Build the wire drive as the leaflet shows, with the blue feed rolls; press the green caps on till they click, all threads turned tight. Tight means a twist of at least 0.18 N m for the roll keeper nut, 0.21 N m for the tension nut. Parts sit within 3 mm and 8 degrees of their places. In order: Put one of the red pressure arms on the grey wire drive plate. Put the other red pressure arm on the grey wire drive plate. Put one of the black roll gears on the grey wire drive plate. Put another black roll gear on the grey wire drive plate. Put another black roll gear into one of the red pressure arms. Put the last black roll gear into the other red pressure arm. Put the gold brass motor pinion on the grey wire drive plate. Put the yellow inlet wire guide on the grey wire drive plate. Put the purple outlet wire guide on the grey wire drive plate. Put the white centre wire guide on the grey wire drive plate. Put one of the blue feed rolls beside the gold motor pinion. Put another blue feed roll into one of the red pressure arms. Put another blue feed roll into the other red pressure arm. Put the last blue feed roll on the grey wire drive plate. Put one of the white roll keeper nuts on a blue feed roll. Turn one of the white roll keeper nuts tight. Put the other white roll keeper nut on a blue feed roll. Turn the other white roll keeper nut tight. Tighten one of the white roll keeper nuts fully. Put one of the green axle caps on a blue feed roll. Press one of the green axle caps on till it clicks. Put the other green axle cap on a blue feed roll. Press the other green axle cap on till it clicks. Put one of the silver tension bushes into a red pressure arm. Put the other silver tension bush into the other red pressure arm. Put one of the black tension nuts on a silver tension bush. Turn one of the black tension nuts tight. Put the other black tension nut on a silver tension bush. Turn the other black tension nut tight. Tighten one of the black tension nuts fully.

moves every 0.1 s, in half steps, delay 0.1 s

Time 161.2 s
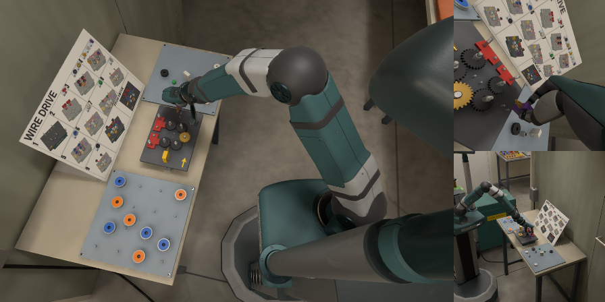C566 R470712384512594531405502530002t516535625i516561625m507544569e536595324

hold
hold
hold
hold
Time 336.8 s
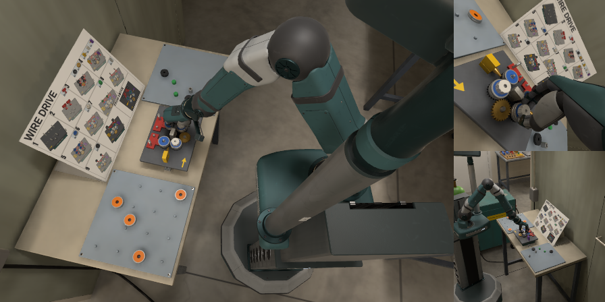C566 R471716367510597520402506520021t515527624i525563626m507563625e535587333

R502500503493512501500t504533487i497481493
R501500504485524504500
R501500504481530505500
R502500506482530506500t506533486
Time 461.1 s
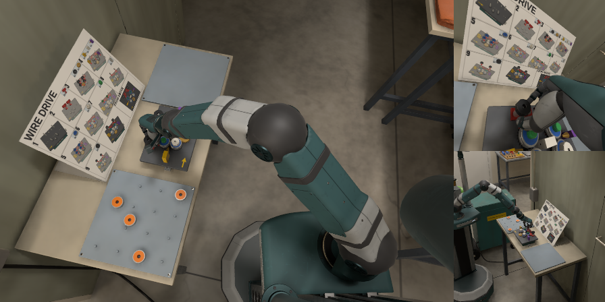C566 R448716353487599488435501576018t515524624i515571625m506543574e527603302

R486502524t500498500m500500501
R481500495500498500500
R479500473500494500500
R467498475501492502500
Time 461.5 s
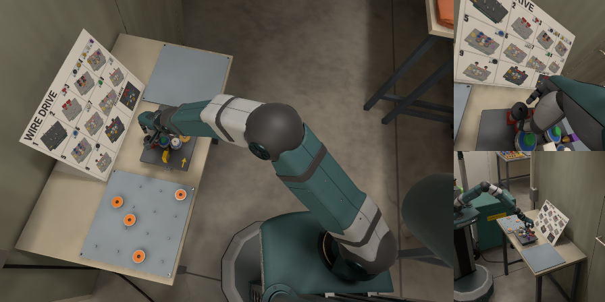C566 R446716355487599488434501575024t511518624i515571625m506544574e526605304

R467498478501494502500t506506500
R500498464500496500500t507510500
R535498460t505511499
R535498490500502500500t501503500
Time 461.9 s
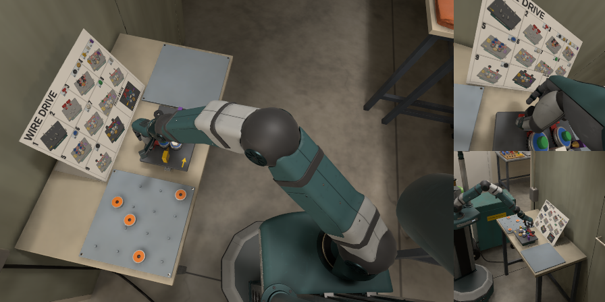C566 R444716348488599488431500573019t516523624i515571625m506544574e525604301

R525500521500506500500t499499500
R534502527500508500500t498497500
R537500524500508500500i499493499
R501498537i499491499
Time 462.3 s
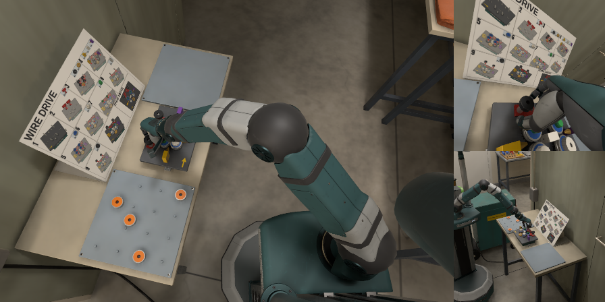C566 R450717351487599489434500575022t516523624i515577626m506544574e528601301

R467498542i500491499
R466502512499498498500i500498500
R475500479500496500500t500501500i500501500
R467498475501494502500i500503500
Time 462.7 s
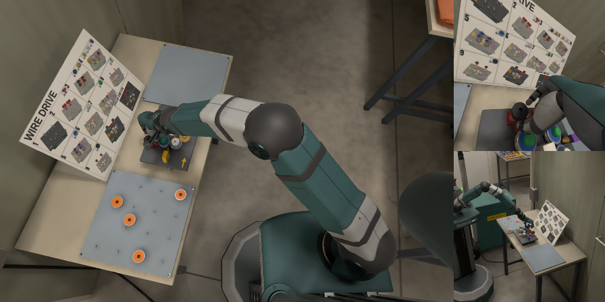C566 R446716355488599488435501576023t512518624i515569625m506543574e526604304

R467500478501494502500t506506500
R501500466500496500500t506509500
R535500460t504510499
R537498489501502502500t501503500
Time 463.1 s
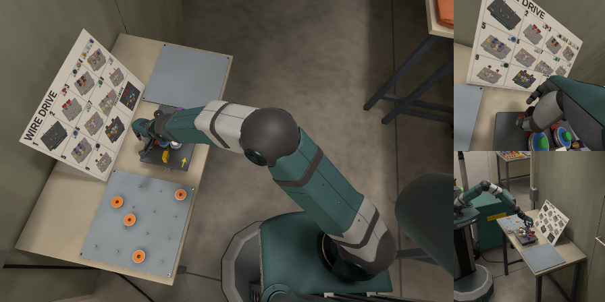C566 R444716348488599488431500573020t516522625i515571625m506544574e525604301

R527500522500506500500t499499500
R535502528499508498500i499494500
R536500525499508498500i499492500
R501498537i500490499
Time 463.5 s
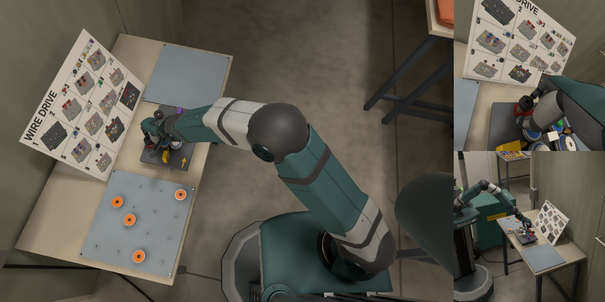C566 R450717351487599489434500575022t516523624i515577626m506544574e528601301

R467498542i500492499
R465502510500498500500i500499500
R475500479501494502500i500502500
R469498474501494502500
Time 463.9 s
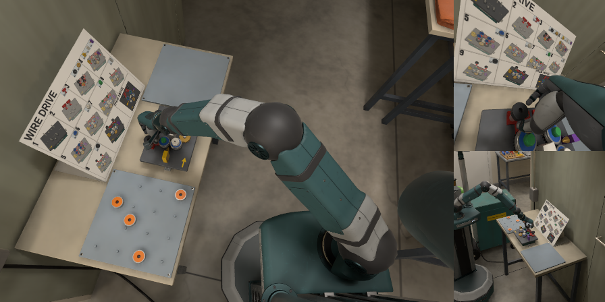C566 R446716355488599488434501575023t510518624i515569625m506543574e526605304

R467500478500494500500t506506500
R500500464t507509499i500501500
R535498460t504510499
R537496491501502502500t501502499
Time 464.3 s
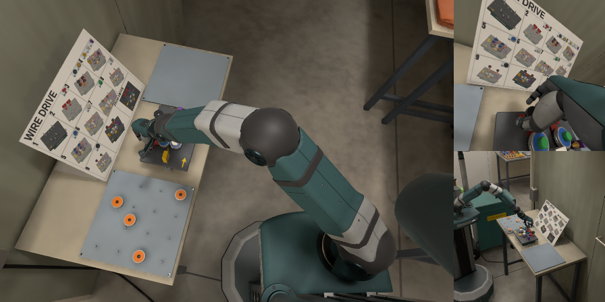C566 R444717348488599488431501573019t516523624i515571625m506544574e525604301

R526500523500506500500t499499500
R534502527499508498500i499494499
R537500524500506500500i499492499
R501500537500506500500t499499500i500491499
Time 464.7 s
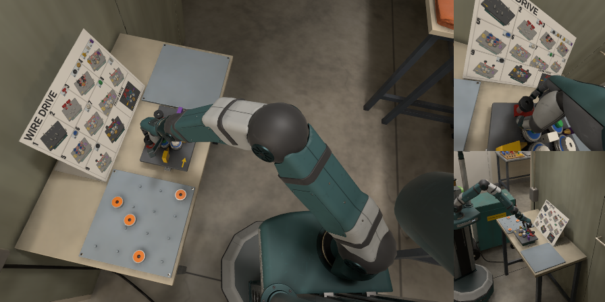C566 R450716351487599489434500575022t516523624i515577626m506544574e528601301

R467500542i500492499
R466502512500498500500i500499500
R475498479500494500500i500501500
R469498474500492500500i500502500
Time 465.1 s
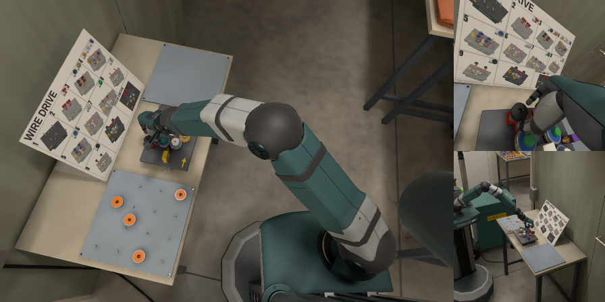C566 R446716355487599488434500575023t510518624i515569625m506543574e526604304

R467502478501494502500t506506500
R501502466501496502500t507509500
R535500460t504510500
R535496490500502500500t501503500
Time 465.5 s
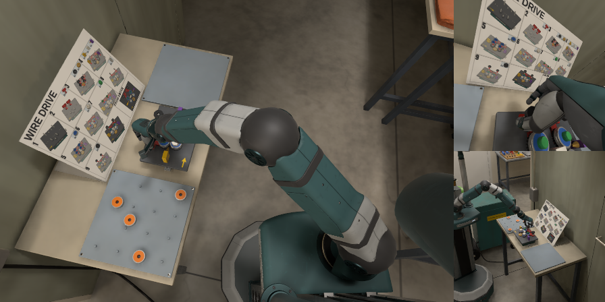C566 R443717349488599488431500573021t516521624i515571625m506544574e525604301

R526498523500506500500t499499500
R535502528499508498500t498497500
R537500524499508498500i499493500
R503500536i500491500
